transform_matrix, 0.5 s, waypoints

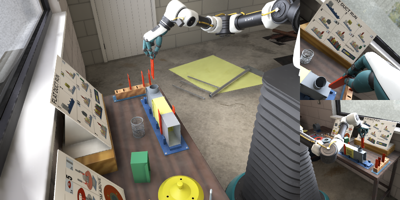R 496 -447 1077, 14 -2 -99, 99 -8 14, 0, tips 15 41 124, 24 50 126, 6 51 125, -10 43 56, -22 42 51. Base. Camera 809 524 1521, -23 -80 -56, -94 34 -10
matrix: 0.078 0.987 0.143 0.496 0.997 -0.076 -0.020 -0.447 -0.009 0.144 -0.990 1.077; gripper: 0.000; thumb: 0.015 0.041 0.124; index: 0.024 0.050 0.126; middle: 0.006 0.051 0.125; ring: -0.010 0.043 0.056; little: -0.022 0.042 0.051
base: 0.000 0.000 0.000

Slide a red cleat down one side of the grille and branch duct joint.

matrix: 0.081 0.983 0.163 0.471 0.997 -0.080 -0.011 -0.352 0.002 0.163 -0.987 1.058; thumb: 0.021 0.080 0.100; index: 0.017 0.028 0.115; middle: 0.005 0.033 0.114; little: -0.022 0.042 0.052
